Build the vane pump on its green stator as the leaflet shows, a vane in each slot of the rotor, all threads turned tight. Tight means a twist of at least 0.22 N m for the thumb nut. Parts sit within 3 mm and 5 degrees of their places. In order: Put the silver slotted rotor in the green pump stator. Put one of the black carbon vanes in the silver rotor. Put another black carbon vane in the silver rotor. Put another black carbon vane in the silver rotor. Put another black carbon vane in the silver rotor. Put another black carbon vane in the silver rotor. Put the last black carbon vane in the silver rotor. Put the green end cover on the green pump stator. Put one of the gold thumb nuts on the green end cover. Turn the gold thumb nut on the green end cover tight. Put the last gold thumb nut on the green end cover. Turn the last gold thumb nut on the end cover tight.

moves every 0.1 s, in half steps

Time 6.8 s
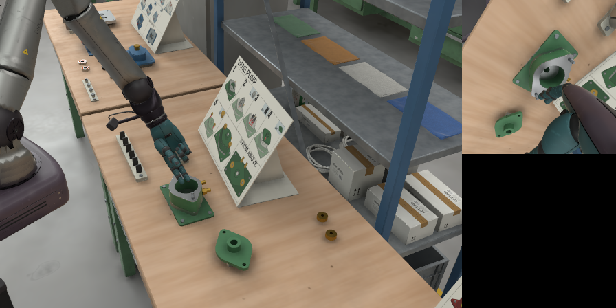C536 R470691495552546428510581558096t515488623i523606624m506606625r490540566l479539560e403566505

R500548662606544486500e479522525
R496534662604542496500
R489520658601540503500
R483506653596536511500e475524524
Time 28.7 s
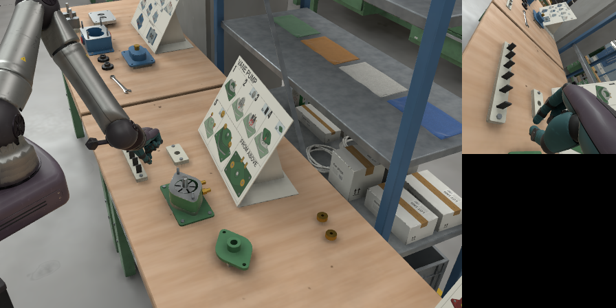C536 R442706529524596517493484598000t515535623i516558624m506543574r490540565l478539559e388595524

R461518528495460491500
R459520527493460491500
R461522528493460491500
R463528524495464493500
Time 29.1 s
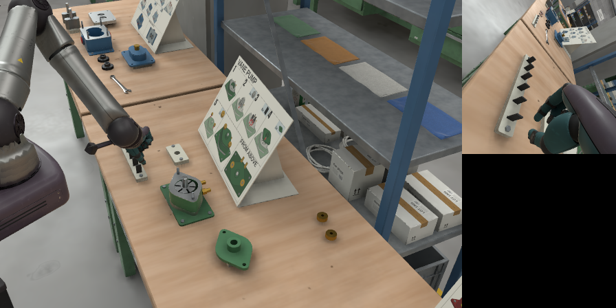C536 R436710534524595519470488595005t515532624i515561625m506544575r490540566l478539559e383599526

R468536521497468493500
R478544512497478495500
R489546506498488498500e498548510
R496532501
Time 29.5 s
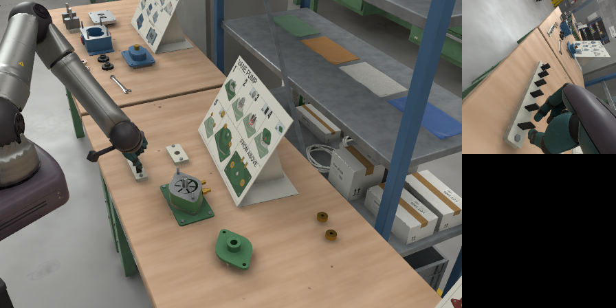C536 R432717536524595521459491591006t515532624i515561625m506544575r490540566l478539559e381605527

hold
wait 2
R500500498t500501500i500499500
Rt500505500i500495500
hold
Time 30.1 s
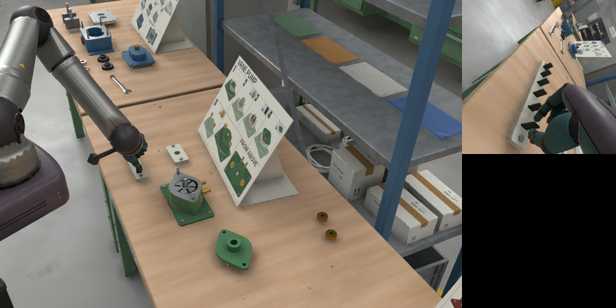C536 R432719536524595521459491591003t515533624i516560626m506544575r490540566l478539559e381608528

Rt500504500i501495500
Rt500504500i501494500
Rt500504500
Rt500504500i500495499
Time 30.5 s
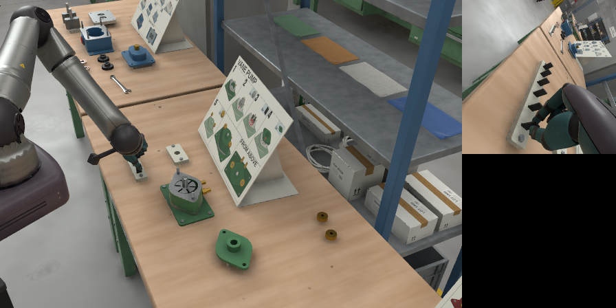C536 R432719536524595521459491591000t515538624i516554626m506544575r490540566l478539559e381608528

Rt501503499i501495498m500500499
Ri501495498m500500497r500500498l501500498
R500492498t501504498r500500497
R501482496m500500497l501500497
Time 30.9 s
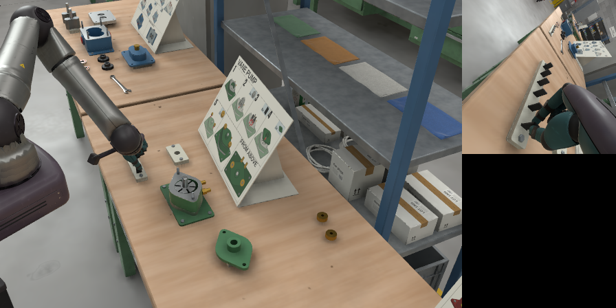C536 R432719536524595521459491591000t515538624i517553626m506544573r490540565l479539558e381607528

R501466496m500500497r500500497
R503454494500498500500
R518444489500492500500m500500498r500501498l500501499
R543438477500486502500
